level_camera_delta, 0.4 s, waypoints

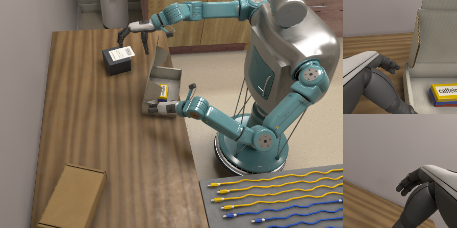R -119 861 1010, -40 88 -26, -91 -41 2, 94, tips 10 -30 114, 21 79 125, 4 80 126. L 32 1067 880, -9 74 66, 98 -5 19, 96, tips 12 7 124, 21 -106 124, 4 -107 125. Base. Camera 1940, 5 79 62, 100 -6 0

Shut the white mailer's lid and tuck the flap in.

R500501500500500500499t500500500i500500500m500500500 L487504511500523500500t503504499i499500500
